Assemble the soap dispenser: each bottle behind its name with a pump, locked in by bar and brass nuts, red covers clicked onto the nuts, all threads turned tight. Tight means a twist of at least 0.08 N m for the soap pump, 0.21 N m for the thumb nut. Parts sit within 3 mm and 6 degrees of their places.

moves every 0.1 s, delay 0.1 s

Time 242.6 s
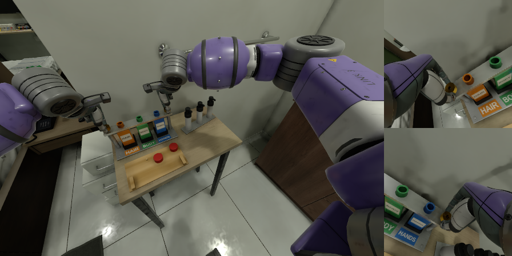C545 R473583359500600504452497588012t515527625i516565625m507545565r490543558e560528322 L422582330498600503548504412013t515473624i516435625m506455563r490457555e396537241 E471545

Rt501507498i500495499
hold
hold
R501501500498500500500t501503499i501497499 L501501499498500499500t501493499i501507499
R504502499496500500500t500500501i501500500 L504502498497500498500t500501500i500501500
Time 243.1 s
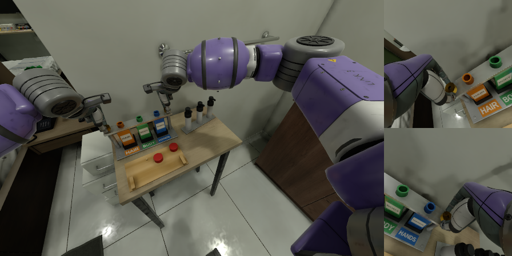C545 R473583359500600504452497588012t515528624i515565625m507545565r490543558e560528322 L422583330498600503548504412012t515473624i516435625m506455563r490457555e396537241 E471545

R512502496t500499500i500501500 L512501495i500500499
R520501492t500498500i500501500 L520501492t500503500i500500499
R521501486t500497500i500499499 L522501485499500500500t500503500i501502499
R516501479t500496500i501495499 L517501479t500504500i501506499
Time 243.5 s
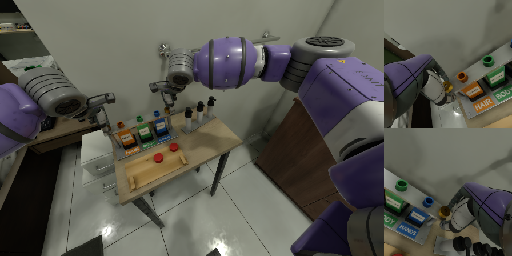C545 R477583357500600501452499588017t515527624i515574626m507545565r490543558e564528321 L426583329500600501548501412018t515473624i514425626m506455563r490457555e397537242 E471545

R503500475t500491500i501499499m500499503r500499503e507496498 L504501475t500509500i501502499m500501504r500502504
R491499476499499500500t500488500i502505500m500499505r500499505 L491500478t500511500i499494499m500502507r500501505
R482500485i502509500m500499507r500498506 L484500487i499489500m500502508r500501506
R480500496i502512500m499500506r500499505 L481501497i499489500m500500506r500501506
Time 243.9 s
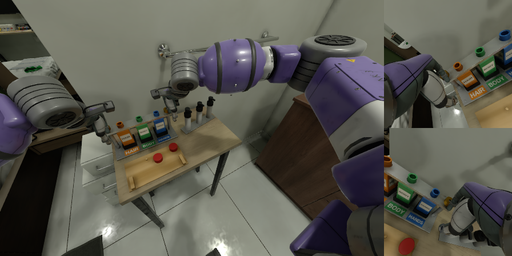C545 R479583349500600500452500588027t515517625i515573625m507544569r490542561e567527320 L428583320500600501548501412026t515483624i516427625m506457568r490458559e394538239 E471545

R484501508i501512500 L484501509i499489500m500499505r500501505
R491501516i500513500r500500502 L490501517i499487501r500501504e503497506
R502501519i499509500m500500501 L502501520i499486501
R511501517 L513500518i500489501
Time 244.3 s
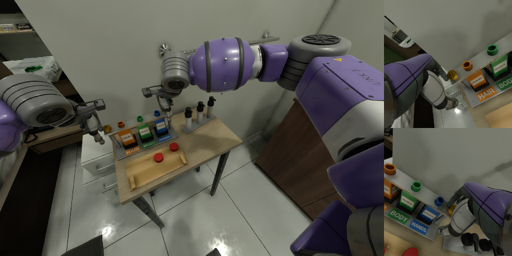C545 R475583352500600500452500588036t515513625i517585625m506544573r490541565e562527322 L423583323500600500549500413034t515486624i514418625m506456574r490460565e394538237 E471545

R517500507i499500500 L520500508
R518499496i499494500 L519500498i501501500
R513499487i499492501 L514500488i501505500
R506500481i500489501 L506499482i501508500
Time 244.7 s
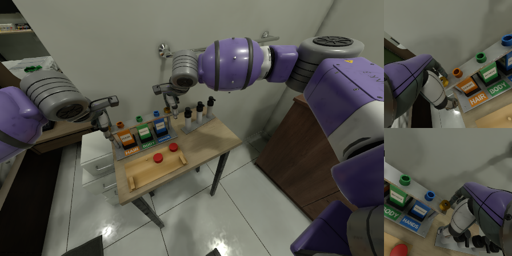C545 R480583354500600500452500588039t515513625i515590625m506544574r490541566e567528320 L429583326500600500548500412038t515486624i515410625m506456574r490460566e397538242 E471545

R496500479i501487501 L495500481i500511500
R485500482i503487500 L485500484i498512500
R476500491i503490500 L477501493i498510500e491496485
R476501502i503497500 L476501504i498503500
